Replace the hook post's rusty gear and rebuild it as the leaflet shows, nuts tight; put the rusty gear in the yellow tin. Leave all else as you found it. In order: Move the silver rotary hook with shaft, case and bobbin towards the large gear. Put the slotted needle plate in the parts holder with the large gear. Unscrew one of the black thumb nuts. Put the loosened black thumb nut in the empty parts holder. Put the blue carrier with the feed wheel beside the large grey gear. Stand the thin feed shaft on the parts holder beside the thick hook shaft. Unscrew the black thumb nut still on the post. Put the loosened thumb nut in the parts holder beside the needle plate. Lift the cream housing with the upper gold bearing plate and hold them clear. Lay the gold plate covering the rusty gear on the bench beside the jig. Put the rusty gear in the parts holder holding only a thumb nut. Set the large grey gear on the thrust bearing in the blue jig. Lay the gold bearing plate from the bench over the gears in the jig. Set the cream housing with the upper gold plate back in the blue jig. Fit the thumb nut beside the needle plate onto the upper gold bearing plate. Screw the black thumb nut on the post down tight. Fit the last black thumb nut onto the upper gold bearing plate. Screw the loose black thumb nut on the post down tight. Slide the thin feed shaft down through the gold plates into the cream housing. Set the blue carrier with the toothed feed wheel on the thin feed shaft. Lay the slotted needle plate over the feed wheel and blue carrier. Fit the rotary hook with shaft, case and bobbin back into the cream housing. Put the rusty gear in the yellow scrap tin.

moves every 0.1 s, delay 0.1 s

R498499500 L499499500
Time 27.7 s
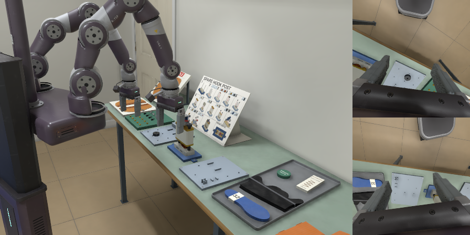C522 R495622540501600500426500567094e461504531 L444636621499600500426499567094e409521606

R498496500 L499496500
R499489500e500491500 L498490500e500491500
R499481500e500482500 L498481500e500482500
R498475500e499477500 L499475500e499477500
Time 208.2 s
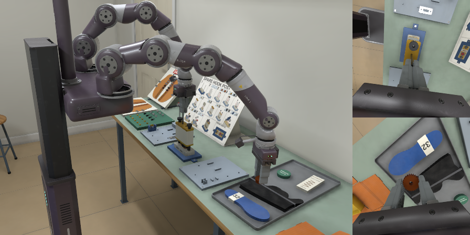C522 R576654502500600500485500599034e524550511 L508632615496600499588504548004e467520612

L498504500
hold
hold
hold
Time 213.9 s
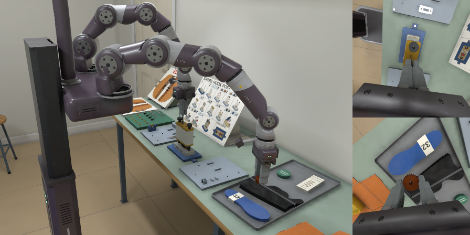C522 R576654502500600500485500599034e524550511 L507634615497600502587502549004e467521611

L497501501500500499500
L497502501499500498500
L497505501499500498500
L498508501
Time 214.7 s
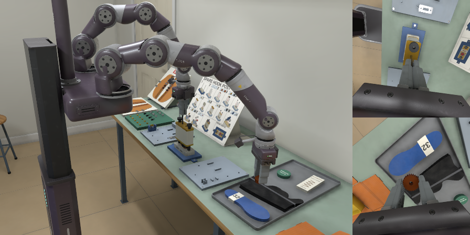C522 R575654502500600500485500599034e524550511 L507634615499600501587500548004e467521612

L497505501
L497502500
L498501500
hold
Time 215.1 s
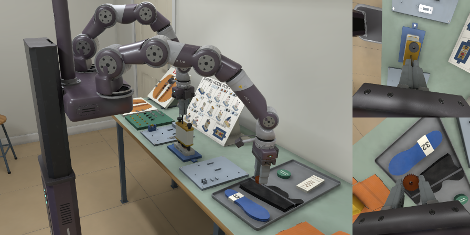C522 R576654502500600500485500599034e524550511 L507634615499600501587500549004e467521612

hold
L499501501500500501500
L500502501500500503500
L499505500
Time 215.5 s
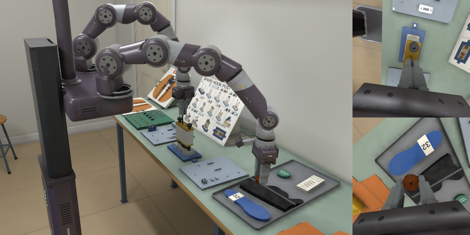C522 R576653502500600500485500599034e524550511 L507634615497600501587502549004e468521612

L498508500
hold
hold
hold
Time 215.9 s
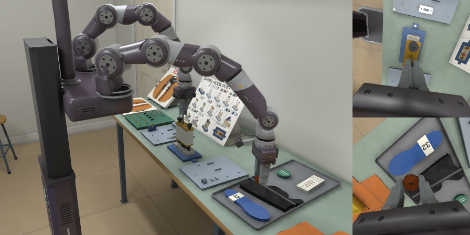C522 R575653502500600500485500599034e524550511 L508634615497600501587502548004e468522611

L498505501
L497502501
L497501500
hold
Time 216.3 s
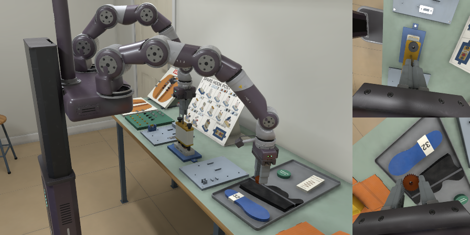C522 R576654502500600500485500599034e524550511 L508634615497600501587503549004e468522612

hold
hold
L497501501499500499500
L497501502498500498500
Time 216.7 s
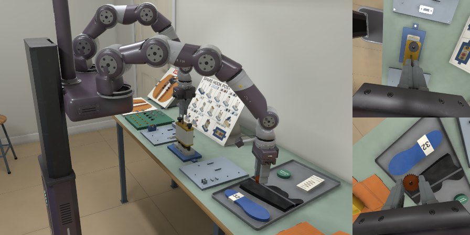C522 R576653502500600500485500599034e524550511 L507634615497600501587502548004e467521612

L497504502
L498508501
hold
hold
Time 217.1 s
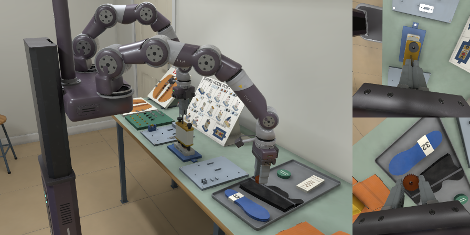C522 R575653502500600500485500599034e524550511 L507634615498600499587502548004e467521612

hold
hold
L497505500
L497502500
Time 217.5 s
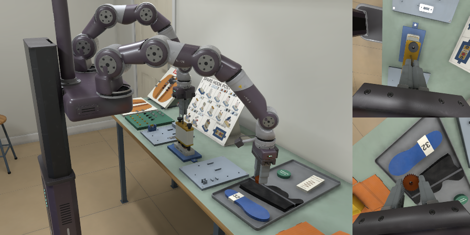C522 R576654502500600500485500599034e524550511 L507634615498600499587502548004e467521612

L497501500
hold
hold
L498501500
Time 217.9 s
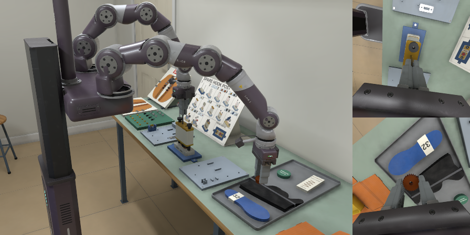C522 R576654502500600500485500599034e524550511 L507634615498600499587502548004e467521612

L499501500500500501500
L499504500500500502500
L498508500
hold
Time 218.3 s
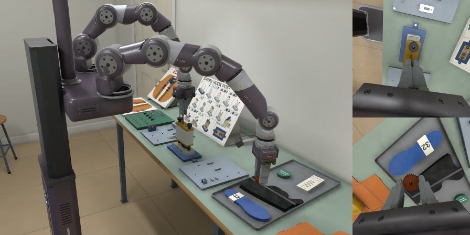C522 R576653502500600500485500599034e524550511 L508634615497600499587503549004e468522612

hold
hold
L497505501
L497502501
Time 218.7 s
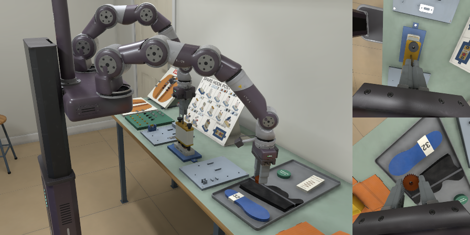C522 R576654502500600500485500599034e524550511 L508634615497600499587503549004e468522612

L497501501
hold
hold
L497501499503500499500
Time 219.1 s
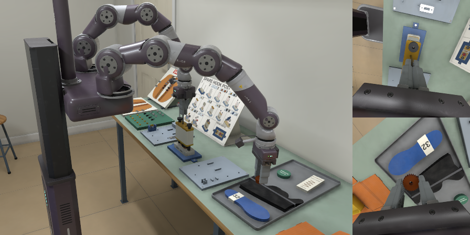C522 R576654502500600500485500599034e524550511 L508634615497600499587503549004e468521612

L496501498505500498500
L497504499503500498500
L498507500
L498508500
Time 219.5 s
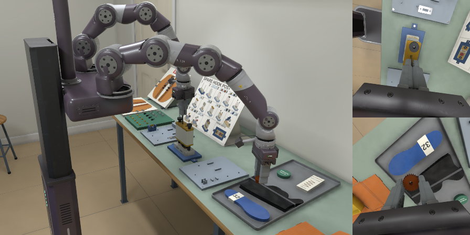C522 R576653502500600500485500599034e524550511 L507634614499600503587499549004e467521611

hold
hold
hold
L498505500
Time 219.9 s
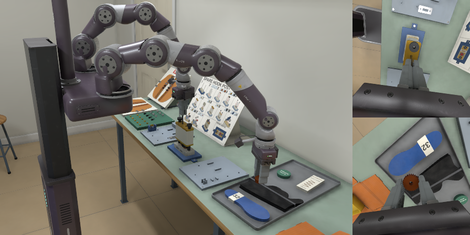C522 R576654502500600500485500599034e524550511 L507634614499600503587499549004e467521611

L498502500
L498501500
hold
hold
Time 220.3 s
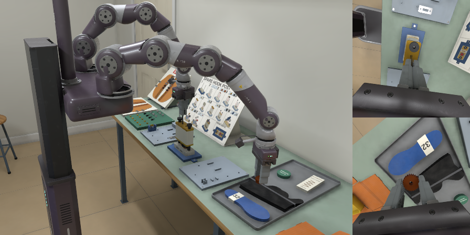C522 R576654502500600500485500599034e524550511 L507634614499600503587499549004e467521611

L499501500500500501500
L499501500500500502500
L499504500501500502500
L499507500
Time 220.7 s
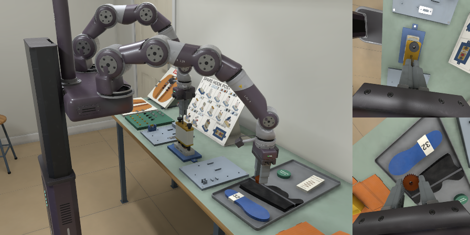C522 R576653502500600500485500599034e524550511 L507634615497600503587501549004e468521610

L498508500
hold
hold
L498505500
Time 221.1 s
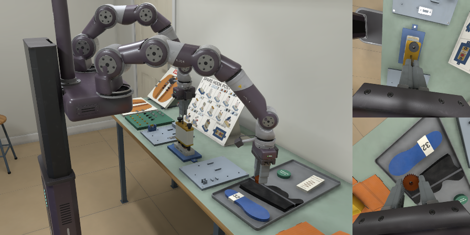C522 R575654502500600500485500599034e524550511 L507634615497600504587501549004e468522610

L498501500
hold
hold
hold
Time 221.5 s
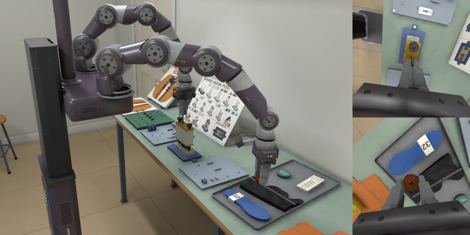C522 R576654502500600500485500599034e524550511 L507634615496600504587501549004e468522610

hold
L497501501498501498500
L497501502497500496500
L497504502497500496500
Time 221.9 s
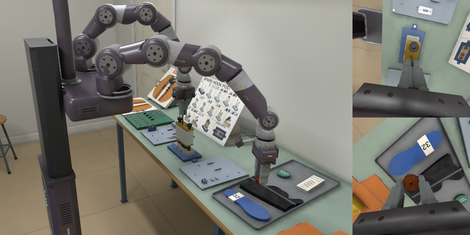C522 R576654502500600500485500599034e524550511 L507634615499600502588500548005e467521611

L498507501
L498508501
hold
hold
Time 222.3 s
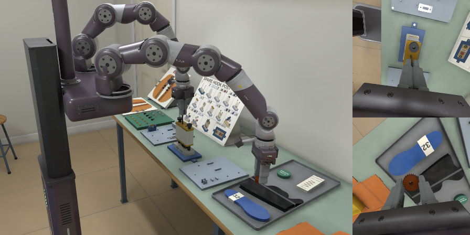C522 R575653502500600500485500599034e524550511 L507634615501600501588499548005e467521612

L498504501
L498501501
hold
hold
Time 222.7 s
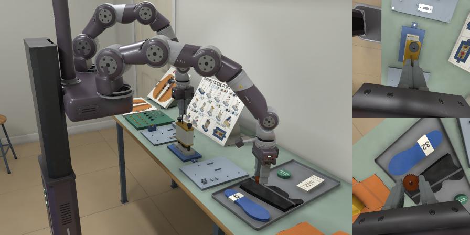C522 R576654502500600500485500599034e524550511 L507634615500600500588499548004e467520612

hold
hold
L500501500501500503500
L501501500501500506500
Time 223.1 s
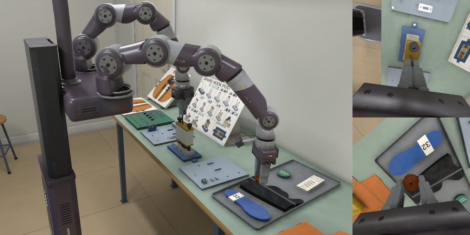C522 R576653502500600500485500599034e524550511 L507634615499600501588500548004e467521612

L500504501
L499507501
L497508501500500500500
hold
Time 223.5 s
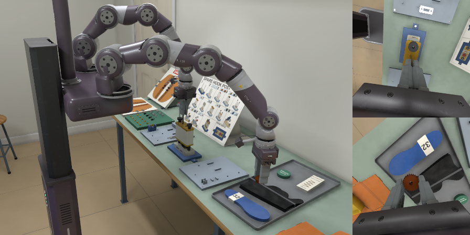C522 R576653502500600500485500599034e524550511 L508634615495600501588503548004e468522612

hold
hold
L498504500
L497501500
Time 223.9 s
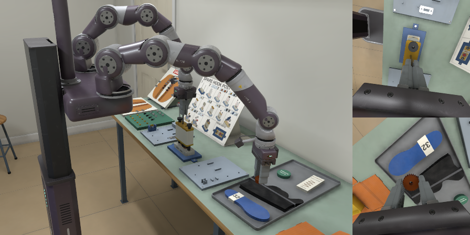C522 R576654502500600500485500599034e524550511 L508634615495600501588504548004e468522611

hold
hold
hold
hold
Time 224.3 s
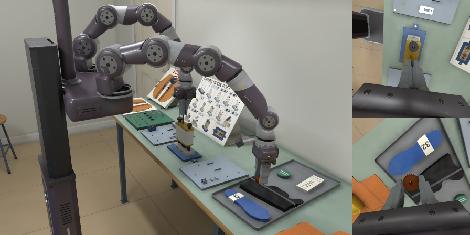C522 R576654502500600500485500599034e524550511 L508634615495600501588504548004e468522611

L497501501498500498500
L496501502497500496500
L497504502
L497507502
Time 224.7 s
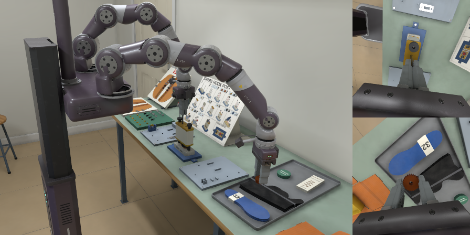C522 R576653502500600500485500599034e524550511 L507634615499600498588502548004e467521613

L498508501
hold
hold
L497504501
